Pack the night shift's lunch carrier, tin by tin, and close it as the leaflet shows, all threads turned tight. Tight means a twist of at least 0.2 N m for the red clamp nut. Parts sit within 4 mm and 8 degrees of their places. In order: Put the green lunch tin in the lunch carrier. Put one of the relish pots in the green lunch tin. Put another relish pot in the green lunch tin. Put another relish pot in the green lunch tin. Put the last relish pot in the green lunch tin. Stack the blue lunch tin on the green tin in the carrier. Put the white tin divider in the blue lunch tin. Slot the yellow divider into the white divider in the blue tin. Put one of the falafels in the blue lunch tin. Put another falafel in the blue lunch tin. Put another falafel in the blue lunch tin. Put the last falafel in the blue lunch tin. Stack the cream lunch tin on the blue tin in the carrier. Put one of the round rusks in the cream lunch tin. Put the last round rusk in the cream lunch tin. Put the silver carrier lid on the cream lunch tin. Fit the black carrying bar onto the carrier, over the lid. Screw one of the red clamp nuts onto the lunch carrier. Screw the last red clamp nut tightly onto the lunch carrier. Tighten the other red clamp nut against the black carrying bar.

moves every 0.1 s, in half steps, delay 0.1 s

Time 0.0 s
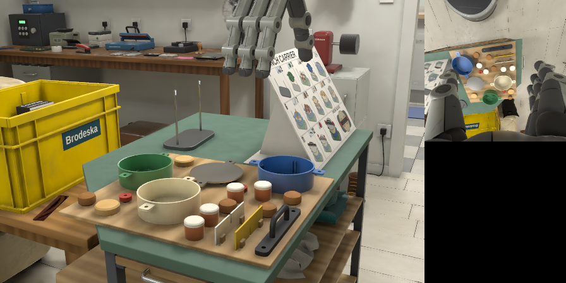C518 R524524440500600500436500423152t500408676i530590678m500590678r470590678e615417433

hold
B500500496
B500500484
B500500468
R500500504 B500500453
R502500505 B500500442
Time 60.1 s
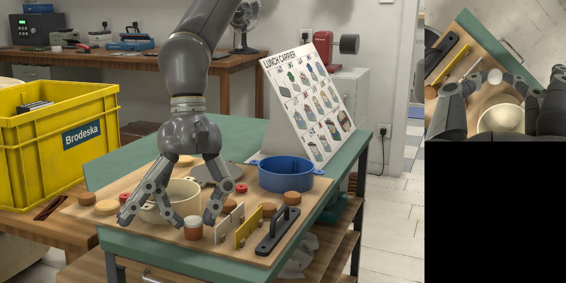C518 R488591435502595470402496480031t500471675i530615665m500526678r470614666e546450480

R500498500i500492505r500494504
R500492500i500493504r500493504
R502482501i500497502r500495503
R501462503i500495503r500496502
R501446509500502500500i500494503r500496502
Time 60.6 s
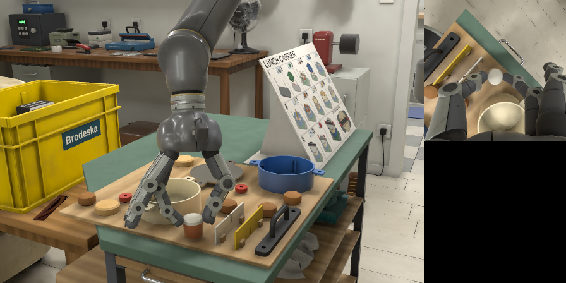C518 R488588435502595470402496480031t500471675i530606671m500526678r470604672e548447480

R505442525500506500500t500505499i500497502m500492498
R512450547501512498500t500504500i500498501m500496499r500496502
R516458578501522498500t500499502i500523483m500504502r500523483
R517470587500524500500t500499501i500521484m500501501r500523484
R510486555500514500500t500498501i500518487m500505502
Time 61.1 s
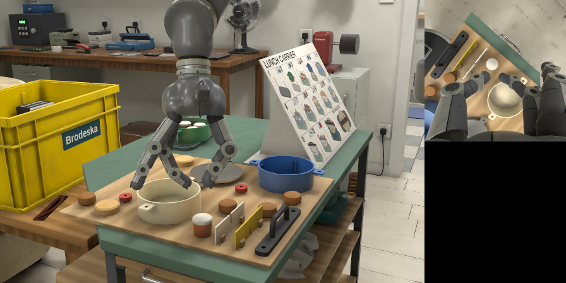C518 R490574448498596471400495492019t500477675i530611668m500519677r470610668e558435487

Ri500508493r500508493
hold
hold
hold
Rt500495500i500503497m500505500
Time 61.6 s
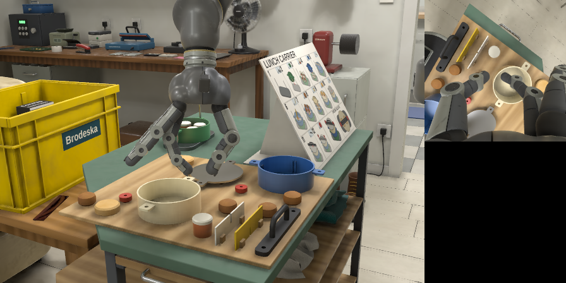C518 R491573452497596471400496496023t500476675i530620661m500522678r470624657e559435487

Rt500488500i500503497m500512500
Ri500503497
Ri500503497
Rt500496500i500503497m500503500
hold
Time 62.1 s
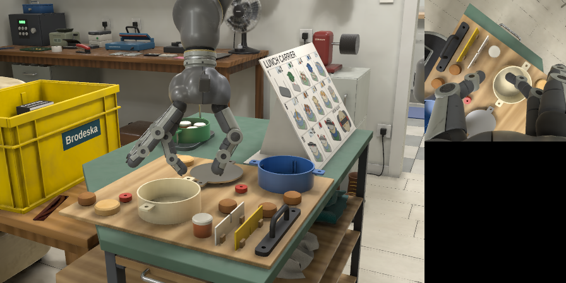C518 R491574452497596471400496496046t500464675i530616664m500534678r470624657e559435487

hold
hold
R501492492500494500500i500506495
R501486481500486500500
R500490460500468500500
R500502442500452500500i500505496
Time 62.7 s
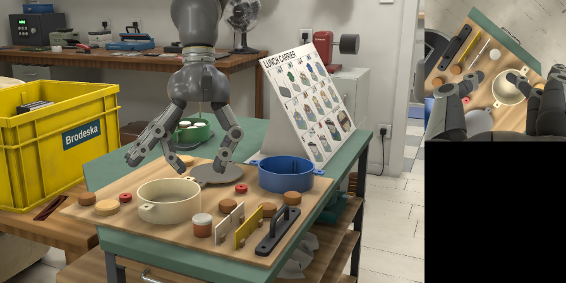C518 R491572447501596470402495483047t500464676i530618663m500534678r470624657e558436486

R500522442500452500500i500505496
R501538451500462500500i500505496
R502536473500478500500i500504496
R500524489500492500500i500503497
R501510498
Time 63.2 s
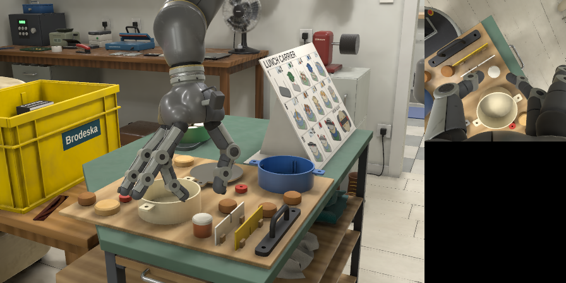C518 R491579437510596472411496455047t500464676i530623658m500534678r470624657e550444482

R500504500
hold
hold
hold
R500510500
R500524500
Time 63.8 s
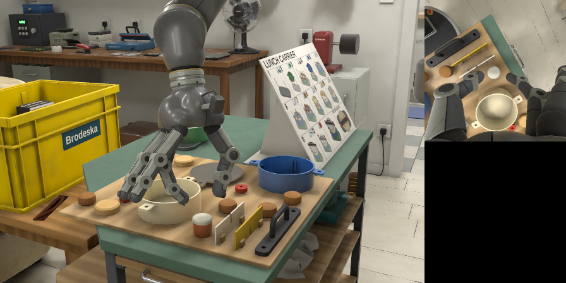C518 R491580437509596472411496455047t500464676i530624657m500534678r470624657e550445482

R500540500
R500546500
R502538501
R502524501
R500510500
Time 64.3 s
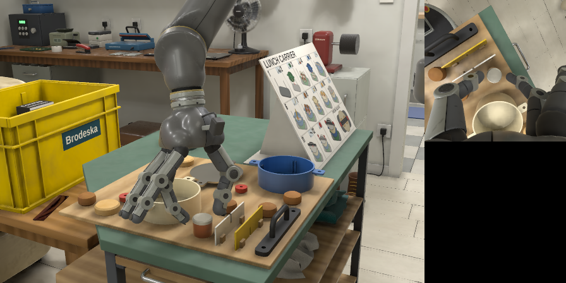C518 R491590437510596472411496455047t500464676i530624657m500534678r470624657e546451482

hold
R500500500
Rt500504500m500496500
Rt500511500m500489500
Rt500502500i500499501m500496499r500499501
Rt500502500i500501500m500498500r500501500
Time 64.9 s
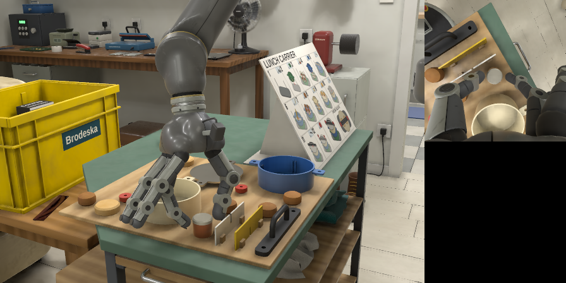C518 R491591437509596472411496455036t500469676i530624657m500528678r470624657e546451482

Rm500499500
Rt500504499i500498502m500494499r500498502
Rt500507499i500494506m500490498r500493506
Rt500504500i500500499m500500501r500499500
Rt500501500i500501499m500498500r500503497
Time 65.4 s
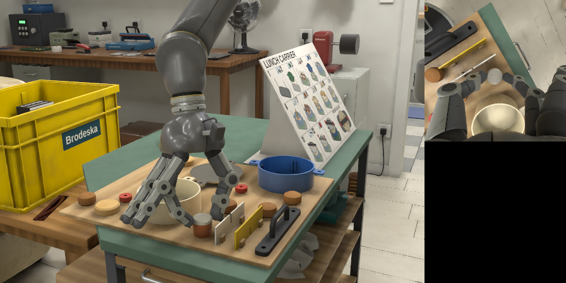C518 R491591437509596472411496455032t500470675i530621660m500526678r470619662e546451482

Rt500503499i500497502m500493498r500503498
Rt500504499i500492506m500491497r500497502
Rt500506498i500492506m500490497r500493505
Ri500492506r500492506
Ri500492505r500492505
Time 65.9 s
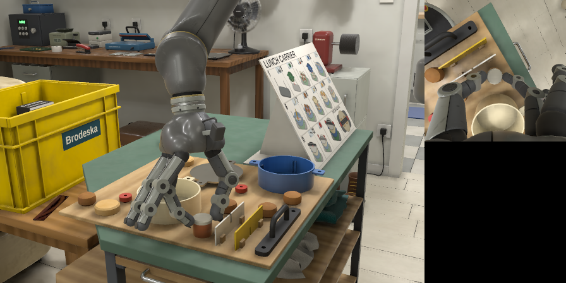C518 R491591437509596472411496455031t500470676i530616664m500525678r470615665e546451482

Ri500492505r500492505
Ri500492505r500492505
R500492500t500505499i500492505r500492505
R500482500i500492504r500492505
R501462503i500492504r500494503
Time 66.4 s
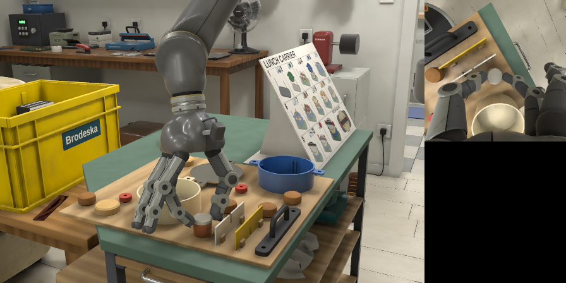C518 R491590437509596472411496455031t500471675i530604672m500525678r470603673e546450482

R499446508500502500500i500493504
R497442525500508500500
R495450547500516500500i500496502m500492498r500498501
R492460578501526498500
R488466602499534497500r500497501
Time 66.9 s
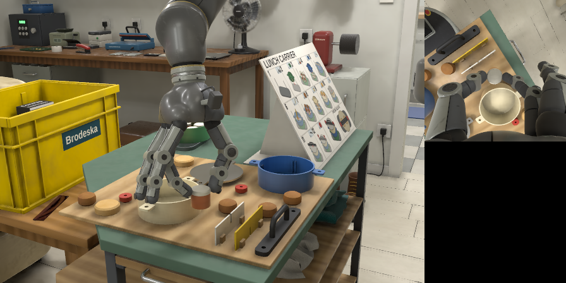C518 R491576444506596472407495464031t500470676i530595676m500525678r470598675e554440487

R487468617498538499500
R487468621500540500500
R487466621500542500500
R486466623500544500500
R486466625500542500500
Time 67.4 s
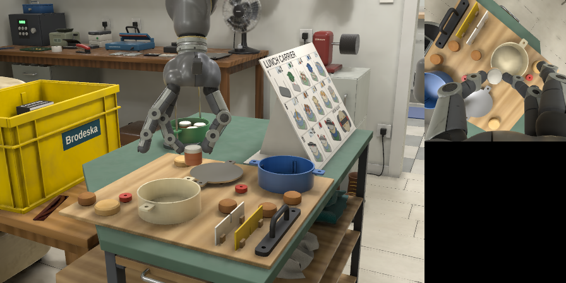C518 R486567477495595471400496501031t500470676i530594676m500525678r470595676e563434499

R486466623500542500500
R484466622500542500500
R484468622500542500500
R486468623500542500500
R486466623502542501500
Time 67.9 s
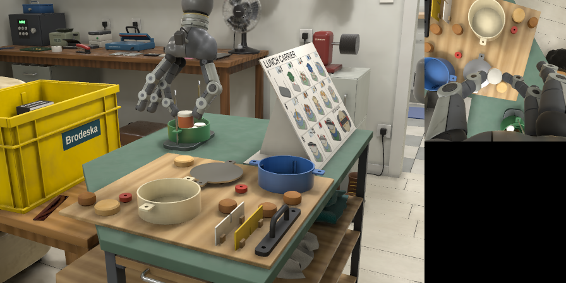C518 R482558511484595474409496541031t500470676i530594676m500525678r470595676e569432507

R485466620502542501500
R485466620500542500500
R485468620500542500500
R486468623502542501500
R485468620502542501500
